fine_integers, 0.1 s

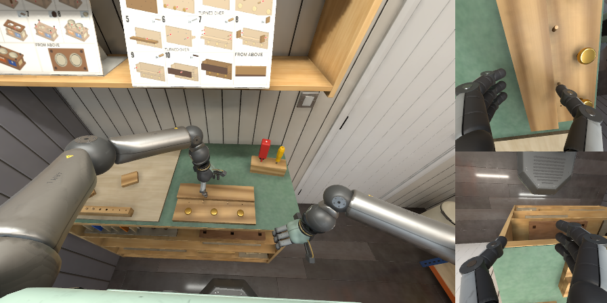R 334 -234 917, -1 13 -99, -11 99 13, 84, tips 0 -52 145, 23 49 146, 0 50 147, -23 50 147. L 558 106 943, 0 -10 -100, -96 28 -3, 86, tips 0 53 145, 23 -50 146, 0 -51 147, -23 -50 146. Base. Head 2 47. Camera 135 2 1642, 68 3 -73, 4 -100 0
33372,-23389,91712,1659,-31272,-2073,8360,0,-5152,14470,2303,4908,14604,0,4978,14657,-2303,5007,14670,55761,10591,94296,18537,-24643,1249,8590,0,5275,14496,2303,-4977,14634,0,-5085,14665,-2303,-5022,14628,0,0,0,403,8200

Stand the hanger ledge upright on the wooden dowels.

38033,-20721,92818,1360,-31287,-3328,8391,0,-5188,14467,2303,4941,14603,0,4926,14654,-2303,5036,14679,56028,12190,94719,16506,-25753,1954,8276,0,5063,14498,2303,-4836,14684,0,-4809,14666,-2303,-4831,14628,-7,-8,-3,378,8202
